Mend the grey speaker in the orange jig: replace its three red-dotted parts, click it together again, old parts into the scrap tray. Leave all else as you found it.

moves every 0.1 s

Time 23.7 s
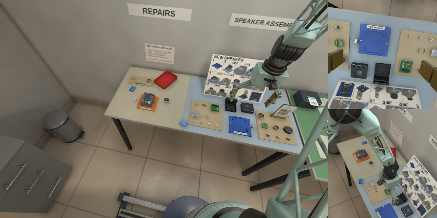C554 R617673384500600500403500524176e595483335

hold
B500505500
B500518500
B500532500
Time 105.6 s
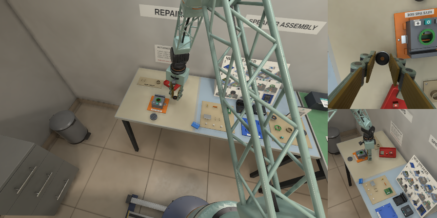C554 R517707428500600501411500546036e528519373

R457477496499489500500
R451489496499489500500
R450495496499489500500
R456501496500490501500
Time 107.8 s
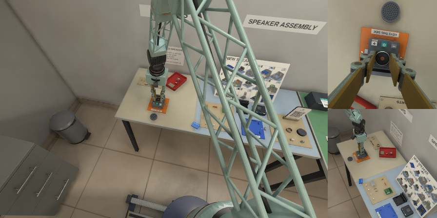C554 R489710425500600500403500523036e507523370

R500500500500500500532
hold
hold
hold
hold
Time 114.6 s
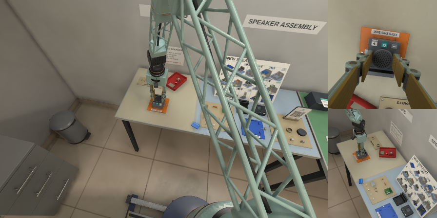C554 R489711425500600500403500523050e507523370

R500498499500500500540
R500498499500500500540
R500500500499500500540
R500501500499500500540
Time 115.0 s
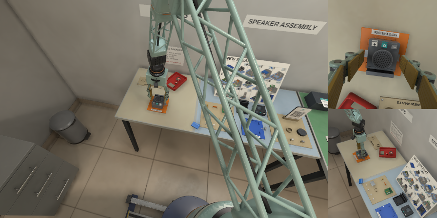C554 R489710425500600500403500523099e507523370

R500500501500500500528
R500500500
hold
R500495500
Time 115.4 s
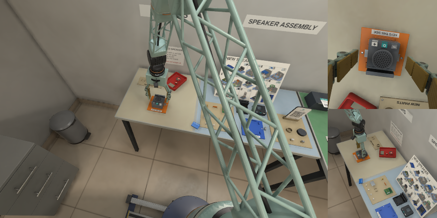C554 R489710425500600500403500523120e507523370

R500486500
R500473498
R499461494
R497453491
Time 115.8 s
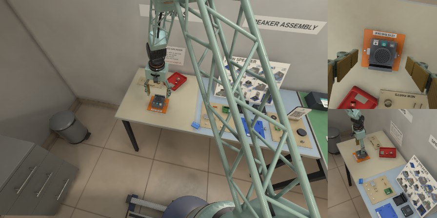C554 R489699423500600501403499523120e508514364

R497453490
R497461491
R498472493
R499484496
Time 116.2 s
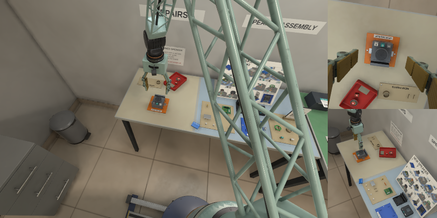C554 R487681420500600501403499523120e509501355

R500495498
hold
hold
hold
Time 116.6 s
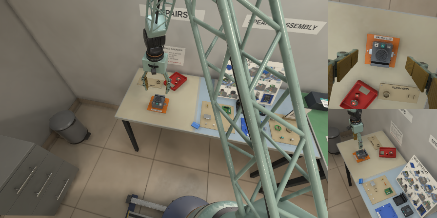C554 R487681419500600500403500523120e509500354

hold
R500500500
hold
hold
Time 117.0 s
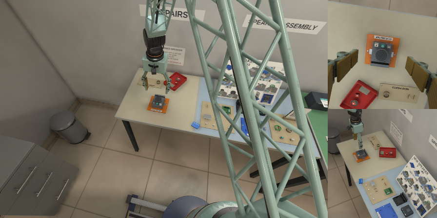C554 R487681419500600500403500523120e509500354

hold
hold
hold
hold
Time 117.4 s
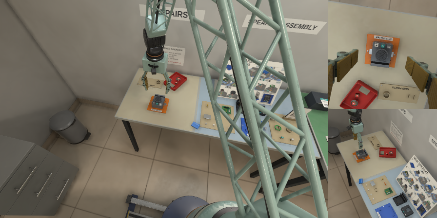C554 R487681419500600500403500523120e509500354

done
